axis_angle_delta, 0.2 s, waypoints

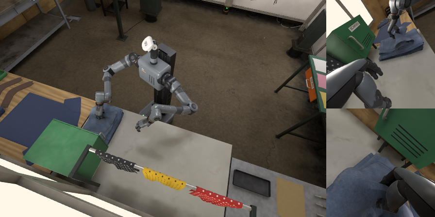R 640 -91 940, -11 -5 -99, 90 41 -12, 17, tips 8 27 124, 25 58 125, 6 62 126, -14 65 121. L 492 295 1041, -1 -1 -100, -82 57 0, 62, tips 17 -7 123, 27 -86 124, 6 -86 124, -16 -86 121. Base. Camera 849 749 2290, -41 -31 -86, -66 75 5

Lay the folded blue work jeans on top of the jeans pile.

right position: -0.5 0.0 -1.2; rotation: 0.29 -0.88 -0.37 0.7; gripper: 0.1; thumb: 1.4 4.6 -2.1; index: -0.2 -2.3 -1.1; middle: 0.0 -1.7 -0.8; ring: 0.0 -0.5 -0.1
left position: -0.1 0.0 0.0; gripper: 6.2; thumb: 0.0 -0.1 0.0; index: 0.0 0.1 0.0; middle: 0.0 0.1 0.0; ring: 0.0 0.1 0.0
base: 0.0 0.0 0.0
